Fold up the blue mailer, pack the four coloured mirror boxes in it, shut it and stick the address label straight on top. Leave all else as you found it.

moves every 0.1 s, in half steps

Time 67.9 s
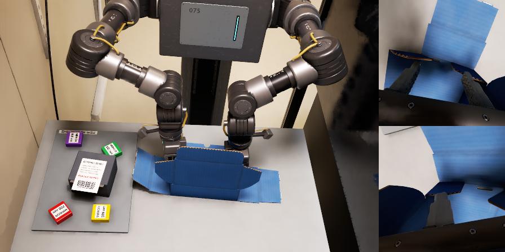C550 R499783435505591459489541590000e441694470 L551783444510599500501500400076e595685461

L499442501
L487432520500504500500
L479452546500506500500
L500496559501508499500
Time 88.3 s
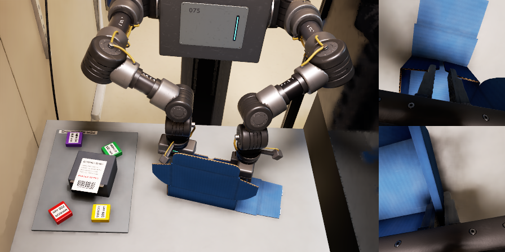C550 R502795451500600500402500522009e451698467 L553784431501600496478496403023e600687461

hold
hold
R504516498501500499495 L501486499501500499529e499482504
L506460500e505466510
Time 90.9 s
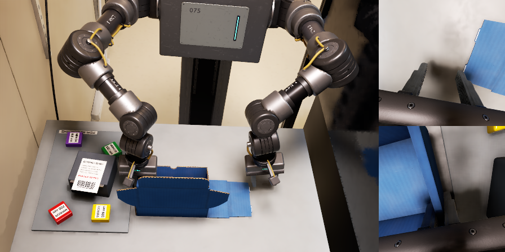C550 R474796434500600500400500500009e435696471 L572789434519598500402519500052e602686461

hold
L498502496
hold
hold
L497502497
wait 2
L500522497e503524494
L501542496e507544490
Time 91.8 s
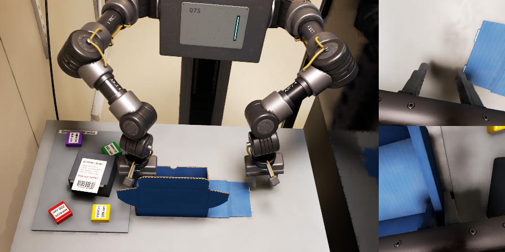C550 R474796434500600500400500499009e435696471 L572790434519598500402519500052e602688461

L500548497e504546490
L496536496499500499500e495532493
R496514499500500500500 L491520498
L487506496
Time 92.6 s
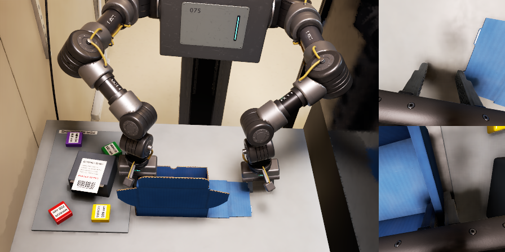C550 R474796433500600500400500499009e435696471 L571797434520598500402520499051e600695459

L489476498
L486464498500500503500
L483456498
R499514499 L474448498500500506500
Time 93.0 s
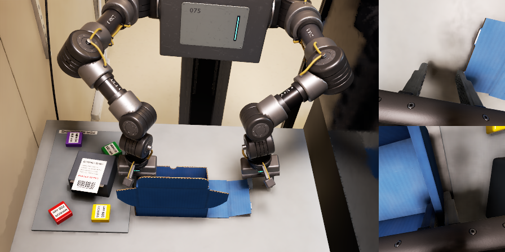C550 R474796433500600500400500500009e435696471 L569790434520598500402520499051e600690460

L465442497500500508500
L456440498500500511500
L446442496500500511500
L440448497500500511500
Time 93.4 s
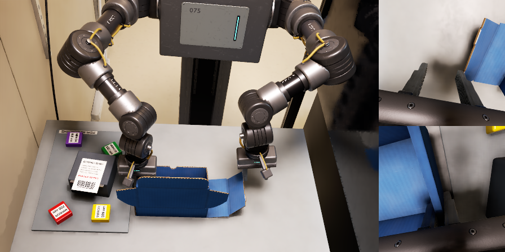C550 R474796433500600500400500500009e435696471 L562779434514599500401514499052e599684462

L442466498501500514500
L453484498499500516500
L472498498
L494504497
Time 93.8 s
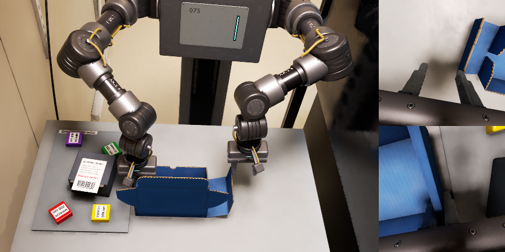C550 R474796433500600500400500500009e435696471 L553774434506600500400506499052e598682462

L525514499500500497500e514498502
L554526498501500493500
L573538497502500489500
L573548497501500487500
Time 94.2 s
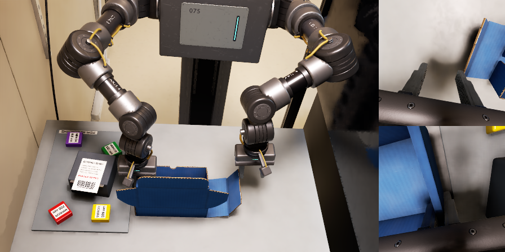C550 R474796433500600500400500500009e435696471 L562779434510599500401510500052e602683462

L564552499500500489500
L548548498500500492500
L528532499
hold
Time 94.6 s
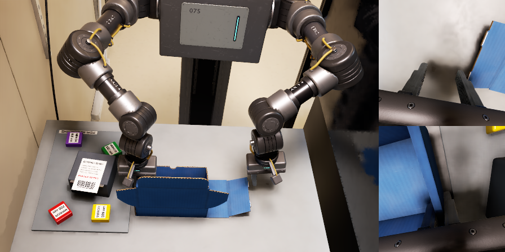C550 R474796433500600500400500500009e435696471 L572787434516599500401516499052e606688461

hold
hold
L491520498
L486538498
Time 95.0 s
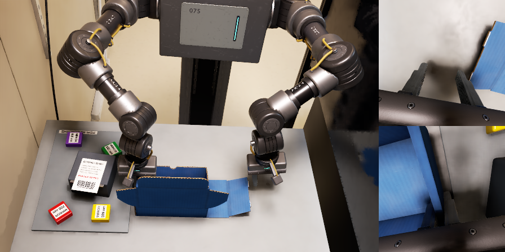C550 R474796433500600500400500500009e435696471 L572788434516599500401516499052e606689461

L483536498
L483514498
L482490499500500503500
L479476499
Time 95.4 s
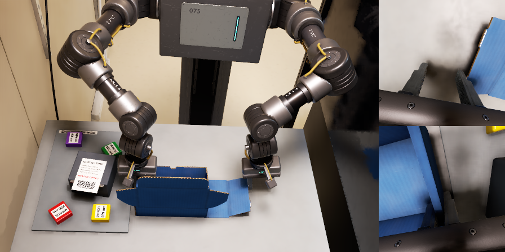C550 R474796433500600500400500499009e435696471 L569792434515599500401515499052e603692460

L470466497500500506500
L459464497499500510500
L450458498501500517500
L446456496501500523500
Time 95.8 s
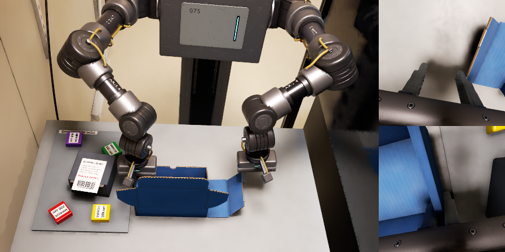C550 R474796433500600500400500499009e435696471 L562785434509600500400509499052e603688461

L443462497499500521500e506480505
L438468497499500518500
L435482497501500517500
L432494497501500520500
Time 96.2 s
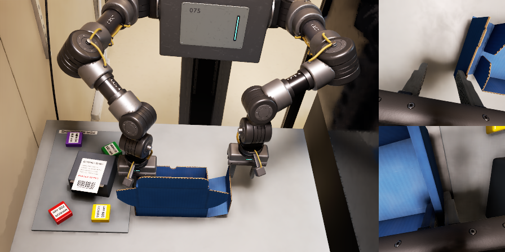C550 R474796433500600500400500500009e435696471 L550778434496600500400496500052e603685462

L433506498501500523500
L436510498500500524500
L439514498499500521500
L442516498499500518500
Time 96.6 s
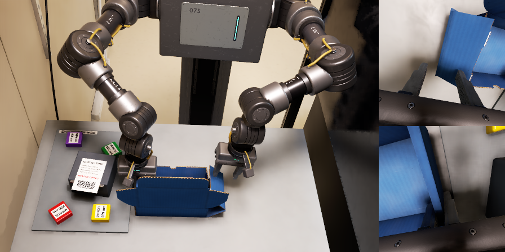C550 R474796433500600500400500499009e435696471 L539779434482598500402482499052e603690460

L442518498501500520500
L443520497501500520500
L452516496501500514500
L459510497500502508500
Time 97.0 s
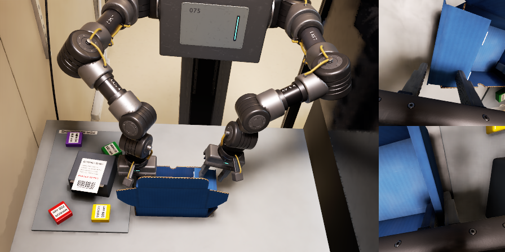C550 R474796433500600500400500499009e435696471 L527782434469595500405469499052e602696459

L469512498500500500500
L477516498500500492500
L486520498500500476500
L494522497501500463500
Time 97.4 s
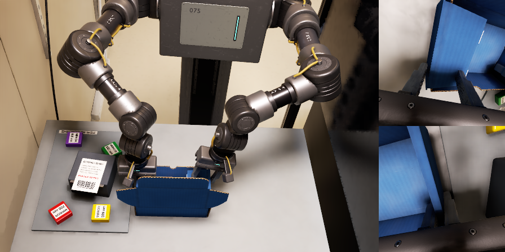C550 R474796433500600500400500499009e435696471 L523785434474597500403474500052e593697459

L494526497500500459500e382484513
L497534497500500462500
L499538499500500473500
L501538499501500484500
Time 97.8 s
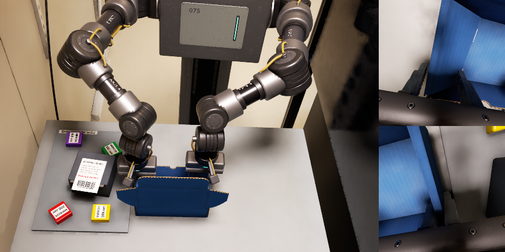C550 R474796433500600500400500499009e435696471 L522790434498600500400498500052e573696461

L503526497
L503514497
hold
hold
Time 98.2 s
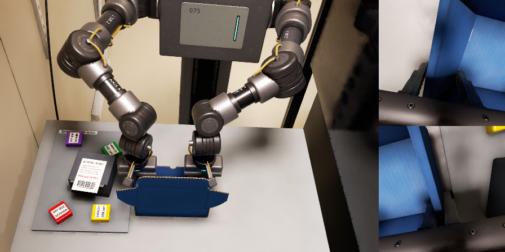C550 R474796433500600500400500499009e435696471 L522793434500600500400500500052e571698461

L507502498500500500460
L515500498500500500460
L524500498500500500460
L524500498500500500471
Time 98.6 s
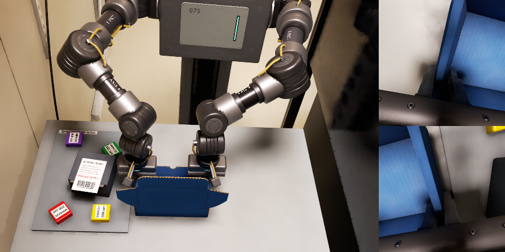C550 R474796433500600500400500499009e435696471 L525793434499600500400499500020e574698461

hold
hold
hold
hold
hold
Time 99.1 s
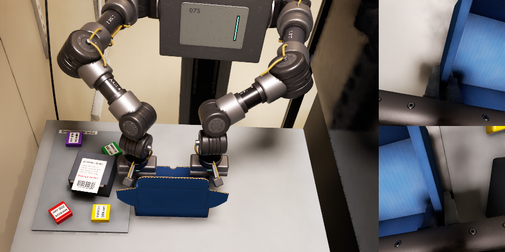C550 R474796433500600500400500500009e435696471 L526793434500600500400500500009e576697460

L500506497
L500512497
L500518497
L500524497
L501528499
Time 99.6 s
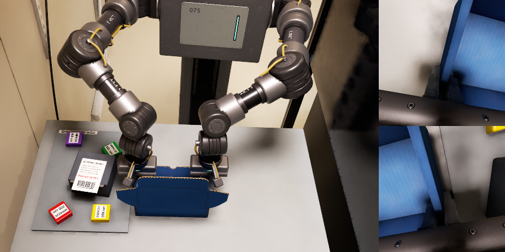C550 R474796433500600500400500500009e435696471 L526794434500600500400500500010e575698460

L501530499
L500528500
L501526499501500499500
hold
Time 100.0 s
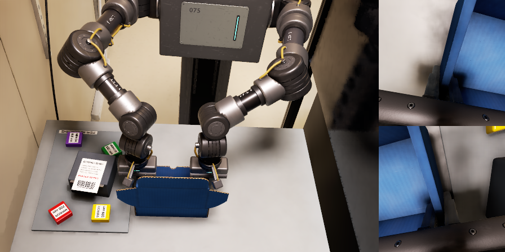C550 R474796433500600500400500500009e435696471 L526796434500600500400500500010e575700460

L500516497
hold
hold
R499510499 L500508497
R501506499 L503506497
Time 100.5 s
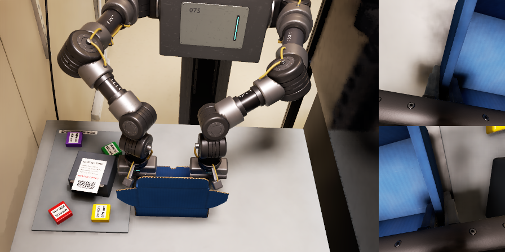C550 R474796433500600500400500500009e435696471 L526796434500600500400500500010e575700460

R517506499 L518504498
R531506499 L531504499
R530506500 L531504499
R517506499
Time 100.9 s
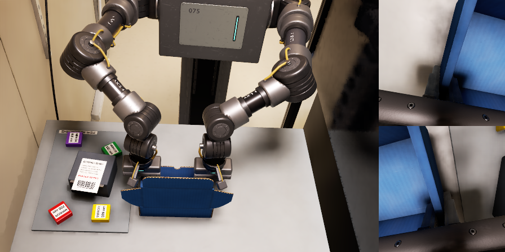C550 R477796433500600500400500500009e438696470 L530796433500600500400500500010e579699459

hold
hold
R499506499500500500517 L499504499500500500517
R499506499
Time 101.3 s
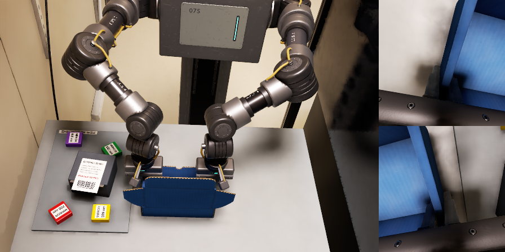C550 R478796433500600500400500500009e438696470 L531796433500600500400500500009e580699459

hold
hold
hold
hold
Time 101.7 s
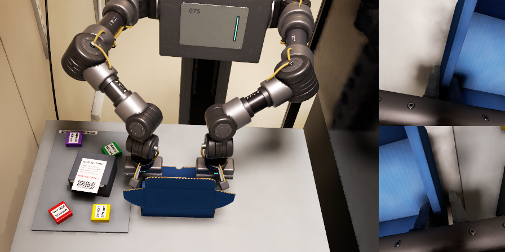C550 R478797433500600500400500500026e438697470 L531796433500600500400500500009e580699459

hold
hold
R500498500 L499498501
R500486500 L499486501
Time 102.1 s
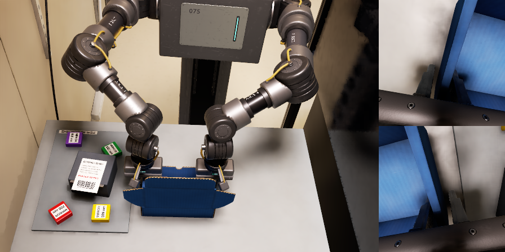C550 R478797433500600500400500500026e438697470 L531797433500600500400500500027e580699459

R501472501 L500472500
R501452501e499464507 L500452500
R501440501e502452510 L501438501
R501430501 L501430501
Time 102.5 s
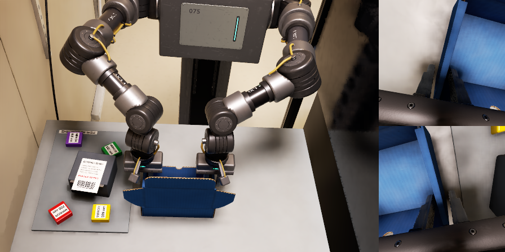C550 R478788433500600500400500500026e438690471 L531788433500600500400500500027e581694460

R504436501 L503434500
R518458489 L514456491
R532486483 L523486483
R529510483 L521510484
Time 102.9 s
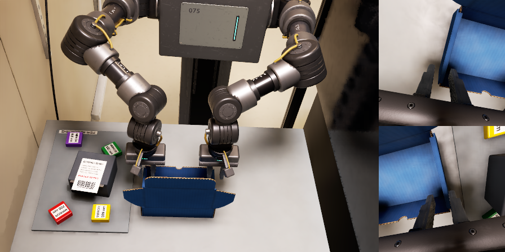C550 R481779432500600500400500500026e441685472 L533779432500600499400500500027e583688461

R515520492 L511522491
R501522499 L501522499
R496518502 L499516501
L499516501
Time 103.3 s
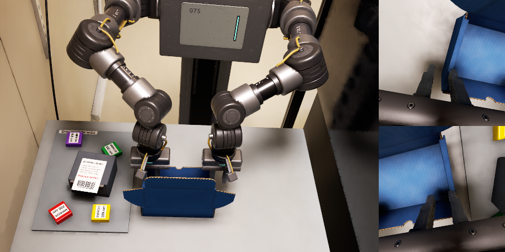C550 R483782431500600499400500500026e443687471 L534782431500600499400500500026e584689461

hold
R496514502 L500514500
R496512502 L500512500503500497500
hold
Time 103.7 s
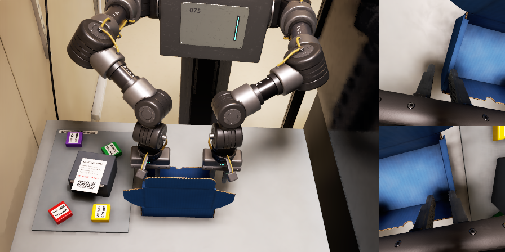C550 R483782431500600499400500500026e443687471 L534782431499600499400499500026e584690461

hold
R492490506503500500540 L500492500501500499540e496484504
R484470515500504500540 L503470500500506497540e500470508
R462452535490526505540 L515442492494540500540e520444513
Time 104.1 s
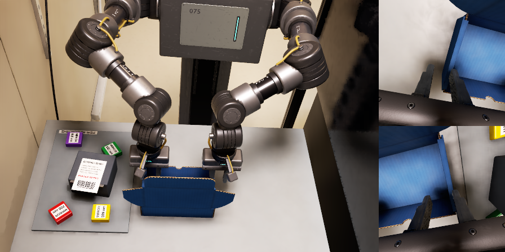C550 R482780431499600500400499501044e441685472 L535780430500600500400500501036e584687461

R440448559479550511528 L529422486489576503532
R425460575471566514500 L539410479485596505500
R423480581468568517500e446468535 L536412473485602505500
R418498580471570517500e473460529 L528416463486602503500
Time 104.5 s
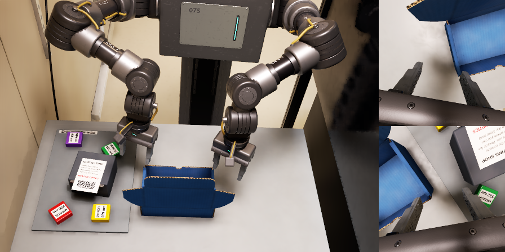C550 R469772445488598484408495539072e428678479 L541763427495600492417500556068e593673466

R417510578471570517500e498466517 L524420454486602503500
R418522577471570517500e519474504 L518424446486602503500
R424532577472564515500e538488489 L512434440485600505500e509476514
R443540556482544511500e532508483 L503462443487584505500e497498500
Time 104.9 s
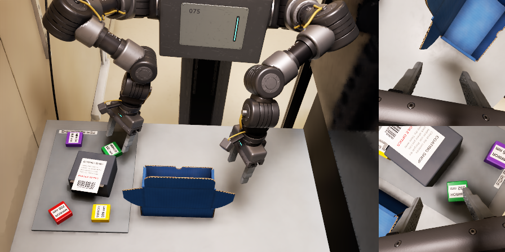C550 R453775460468591475436499577072e430672481 L544748417486598489472506596068e596664471

R465542535 L499488450492562503500e490516491
R485532513 L496504469494534500500e488518489
Le497510494
R499502501
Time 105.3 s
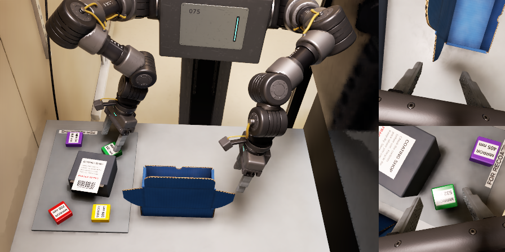C550 R448781464464590475443500582072e431676478 L544747410481598490500510599068e595666469

hold
hold
hold
hold
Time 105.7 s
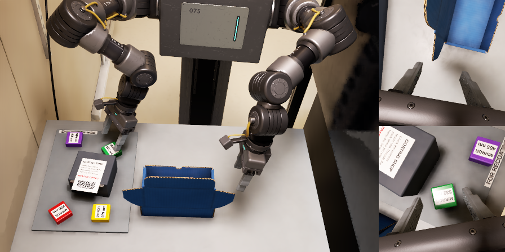C550 R448781465464590475443500582072e431676478 L544747410481598489500511599068e595666469

R499500499 L500502500
hold
hold
hold
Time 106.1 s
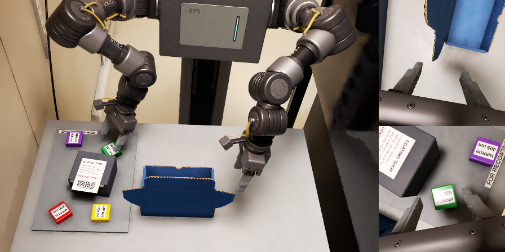C550 R448781464464590475443500582072e431676478 L544747410481598489500511599068e595666469

hold
R500530503
R502558504
R503568503
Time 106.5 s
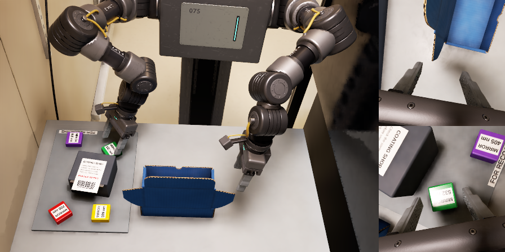C550 R448788465464590475443500582072e432681476 L544747410481598489500511599068e595666469

R501552499
R500532500
R500518503
hold
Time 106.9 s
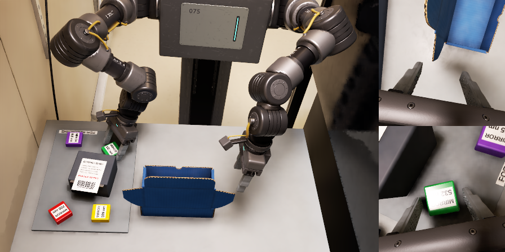C550 R448794465464590475443500582072e433688473 L544747410481598489500511599068e595666469

hold
R500500500
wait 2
R500500500
R500500500500500500496
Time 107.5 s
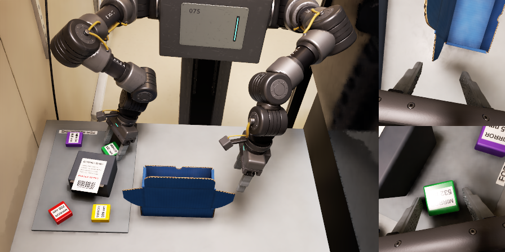C550 R448794465464590475443500582072e433689473 L544747410481598489500511599068e595666469

hold
hold
R500500500500500500496
hold
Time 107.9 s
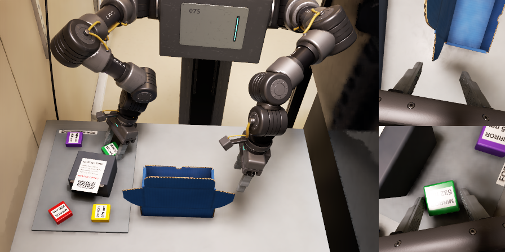C550 R448795465464590475443500582064e433689473 L544747410481598489500511599068e595666469

R500500500500500500496
hold
R500500500500500500496
hold
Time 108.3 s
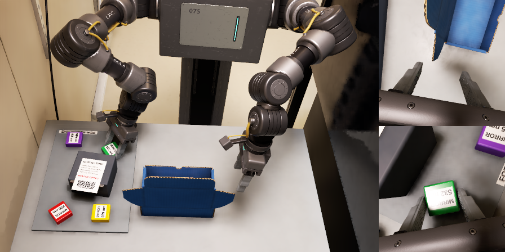C550 R448795465464590475443500582056e433689473 L544747410481598489500511599068e595666469

R500500500500500500496
hold
R501500501500500500496
hold
R501500501500500500496
R500496500
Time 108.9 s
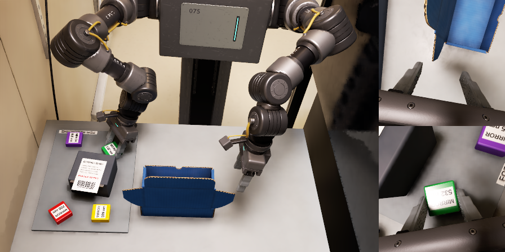C550 R449795465464590475443500582051e433689473 L544747410481598489500511599068e595666469

R503474503
R510448504500498500500
R537420507500488500500e529426516
R564408507501476501500e553412516
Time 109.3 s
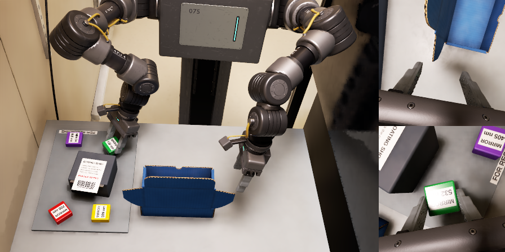C550 R450788465465590475442500581051e434681475 L544747410481598490500511599068e595666469

R593416496501466501500e570420513
R610440481501460501500e574446506
R617464461500458500500e572472499
R615478446499456499500e562490495
